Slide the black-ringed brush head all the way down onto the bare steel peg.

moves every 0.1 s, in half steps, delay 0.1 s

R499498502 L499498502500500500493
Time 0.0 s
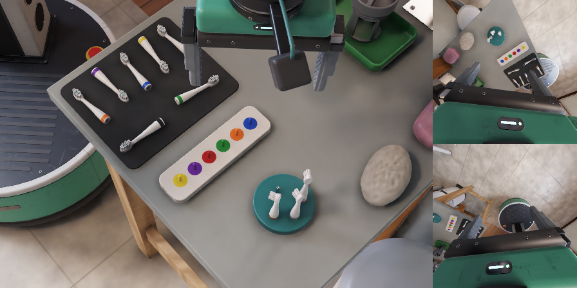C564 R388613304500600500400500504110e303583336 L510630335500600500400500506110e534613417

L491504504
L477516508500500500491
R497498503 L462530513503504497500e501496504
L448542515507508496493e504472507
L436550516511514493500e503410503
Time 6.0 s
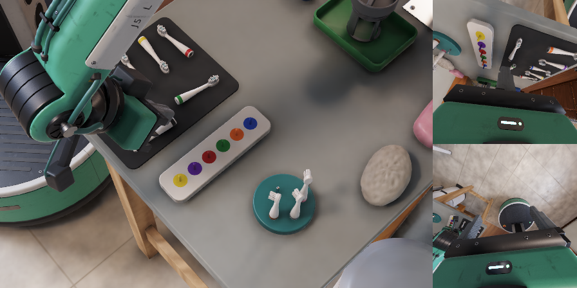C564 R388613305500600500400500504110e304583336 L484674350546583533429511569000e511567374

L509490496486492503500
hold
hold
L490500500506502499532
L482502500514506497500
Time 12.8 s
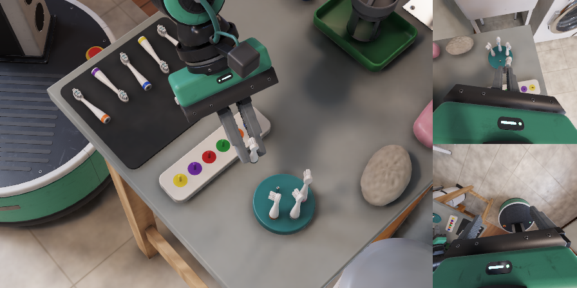C564 R388613304500600500400500504110e304583336 L512670333536577447411512457009e530575429

L519510485476486504500
L517510486480488503500
L516512488484490502500
L514512488
L510514491496498499500
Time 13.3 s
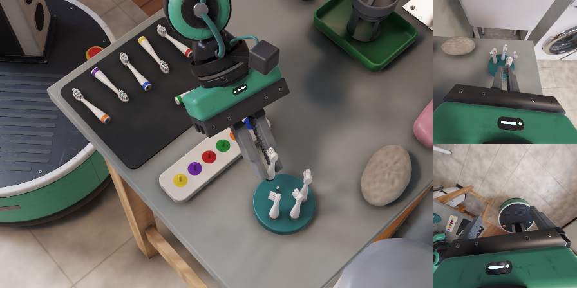C564 R388613304500600500400500504110e304583336 L517673329540567438416500446009e532583429

L505510495
L501504498
L500500500
L498500500
hold
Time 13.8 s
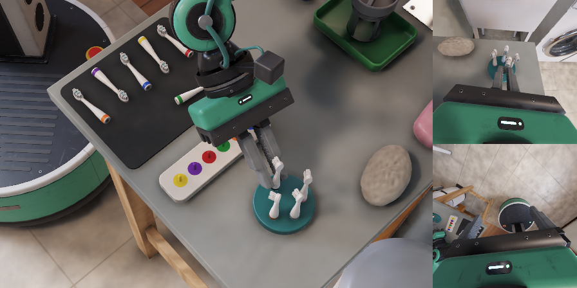C564 R388613304500600500400500504110e304583336 L518675327541566437416500445009e533586428

hold
hold
L505500505
L508502506500500502500
L505506505
L500506502
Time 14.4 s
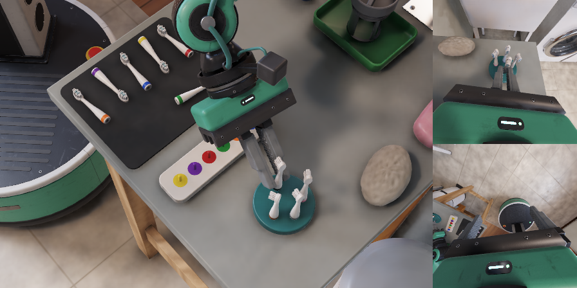C564 R388613304500600500400500504110e304583336 L519676328541567437416500445009e533585428

L499508502
L499508502
L499510502
L499512502
L499512502
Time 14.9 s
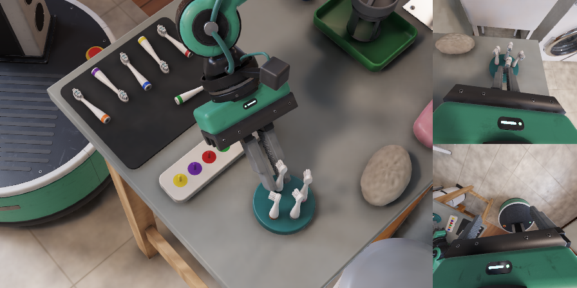C564 R388613304500600500400500504110e304583336 L520679328540567437416499445009e533587427

L499510502
L499506502
L499504502
hold
hold
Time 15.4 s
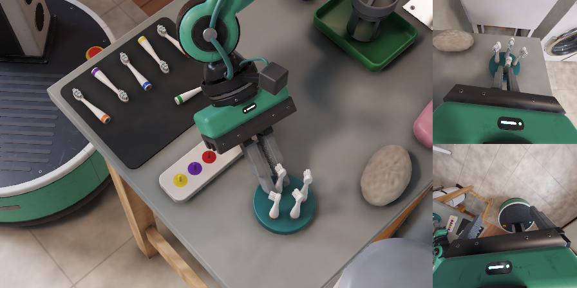C564 R388613305500600500400500504110e304583336 L520681328541566437416499445009e534589426

hold
L498502500500500500512
hold
L498500500
hold
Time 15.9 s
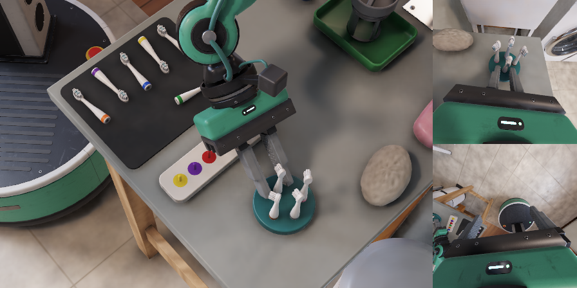C564 R388613304500600500400500504110e304584336 L520682328541566437416499445021e534590426

L496492507
L494488510
L490478517
L485468522
L481454531
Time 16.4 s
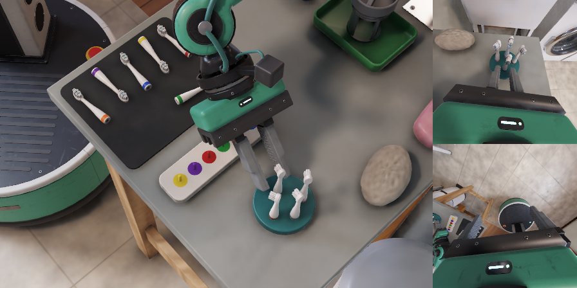C564 R388613304500600500400500504110e304583336 L518679330541566437416499445021e533587427

L476440537
L474436537500500500510
L479444532
L485460524500500500521
L489472515
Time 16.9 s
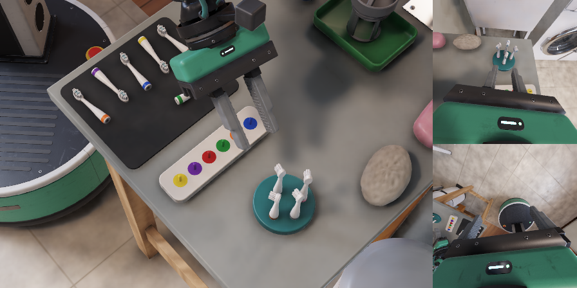C564 R388613305500600500400500504110e304583336 L513666338541566437416499445041e529573434

L494482508
L497490505
hold
L499498502
hold
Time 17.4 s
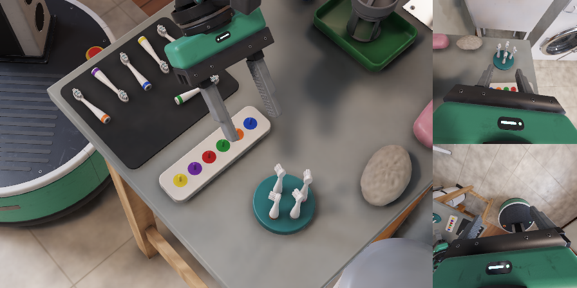C564 R388613304500600500400500504110e304583336 L512663340541566437416499445050e528570437

hold
hold
hold
hold
hold
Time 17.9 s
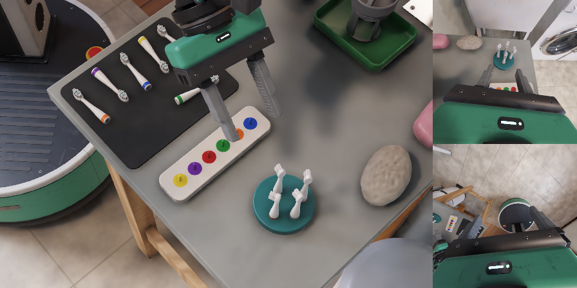C564 R388613304500600500400500504110e304583336 L512663340541566437416499445050e528570437

done
